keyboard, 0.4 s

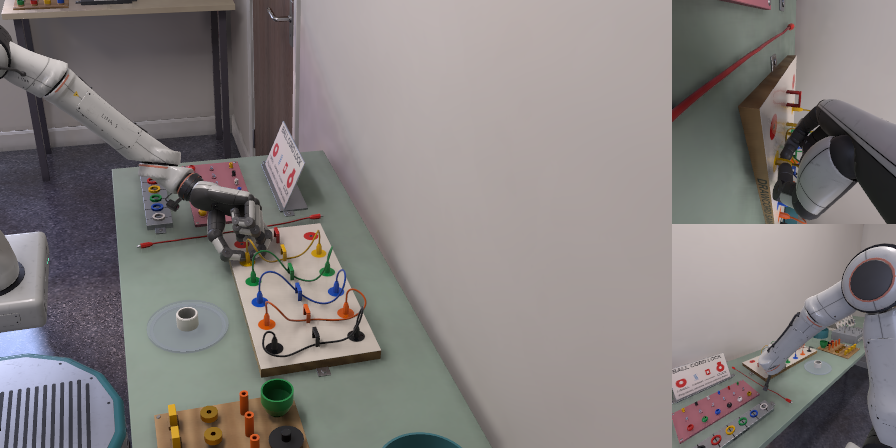R -150 970 1385, 32 58 -75, 94 -7 35, 0, tips 22 54 153, 26 79 157, 9 64 89, -14 61 79, -31 59 72. Base. Camera 1002, 2 53 85, 100 -4 0

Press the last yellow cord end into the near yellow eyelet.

> d5 r11 w1 i1 l1 thumb -7 -25 13 index -5 28 17
